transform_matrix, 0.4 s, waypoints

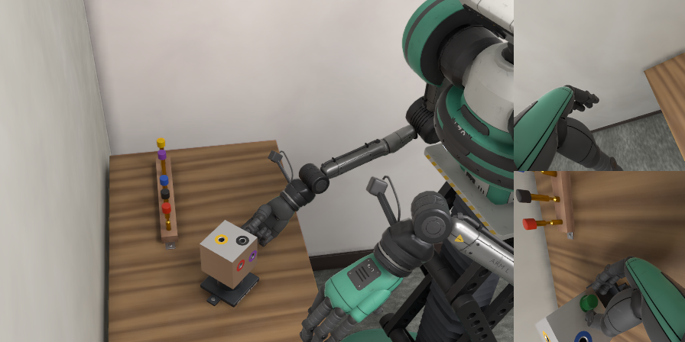R 472 -209 903, 86 51 -1, 24 -43 -87, 33, tips 15 23 124, 24 70 126, 7 71 126, -10 40 63, -21 39 59. L 486 295 1240, 0 -1 -100, -100 -5 1, 96, tips 15 12 123, 21 -106 124, 4 -106 125, -13 -107 122, -28 -104 102. Base. Camera 819 812 2076, -26 -70 -67, -94 35 1
right matrix: 0.451 0.245 0.858 0.472 -0.742 -0.432 0.513 -0.209 0.496 -0.868 -0.013 0.903; gripper: 0.033; thumb: 0.015 0.023 0.124; index: 0.024 0.070 0.126; middle: 0.007 0.071 0.126; ring: -0.010 0.040 0.063; little: -0.021 0.039 0.059
left matrix: 0.054 -0.999 -0.005 0.486 -0.999 -0.054 -0.006 0.295 0.006 0.005 -1.000 1.240; gripper: 0.096; thumb: 0.015 0.012 0.123; index: 0.021 -0.106 0.124; middle: 0.004 -0.106 0.125; ring: -0.013 -0.107 0.122; little: -0.028 -0.104 0.102
base: 0.000 0.000 0.000

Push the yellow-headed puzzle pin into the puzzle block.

right matrix: 0.519 0.242 0.820 0.454 -0.652 -0.508 0.563 -0.243 0.552 -0.827 -0.106 0.908; ring: -0.010 0.040 0.065
left matrix: 0.054 -0.999 -0.005 0.486 -0.999 -0.054 -0.006 0.295 0.006 0.005 -1.000 1.241
